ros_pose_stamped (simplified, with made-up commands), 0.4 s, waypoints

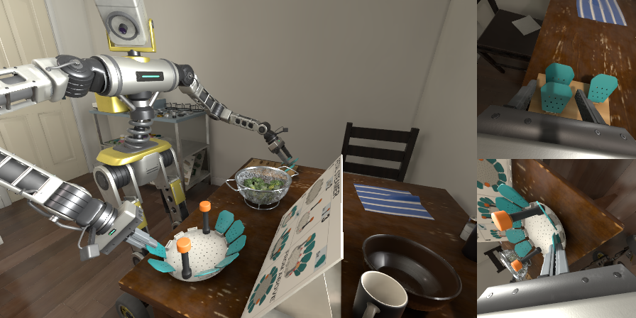R 391 -300 78, 39 52 -76, -49 -59 -64, 1. L 489 507 56, 68 7 -73, 10 -100 0, 76. Base. Camera 796 -573 484, -46 81 -37, 87 49 1
right_pose: {position: {x: 0.3909, y: -0.2998, z: 0.0775}, orientation: {x: -0.885, y: 0.314, z: -0.101, w: 0.328}}
right_gripper: {position: 0.0014}
left_pose: {position: {x: 0.4891, y: 0.5066, z: 0.0562}, orientation: {x: -0.929, y: -0.044, z: -0.367, w: 0.019}}
left_gripper: {position: 0.0758}
base: {forward: 0.0000, left: 0.0000, turn_left: 0.000}

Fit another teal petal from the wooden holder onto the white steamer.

right_pose: {position: {x: 0.3911, y: -0.2996, z: 0.0777}, orientation: {x: -0.885, y: 0.314, z: -0.102, w: 0.328}}
right_gripper: {position: 0.0004}
left_pose: {position: {x: 0.4888, y: 0.5074, z: 0.0562}, orientation: {x: -0.929, y: -0.044, z: -0.367, w: 0.019}}
left_gripper: {position: 0.0518}
base: {forward: -0.0001, left: 0.0000, turn_left: -0.001}
